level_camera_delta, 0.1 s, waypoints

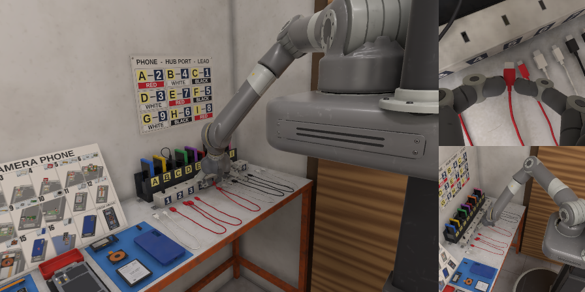R -40 445 1025, -8 85 52, 95 -9 29, 9, tips 0 -20 157, 30 124 158, 0 13 159, -30 127 155. Base. Camera 1267, -1 27 96, 100 4 0

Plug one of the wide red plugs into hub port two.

R499497500500500500491t500503499i500503498m500495498r500501499 B500500500
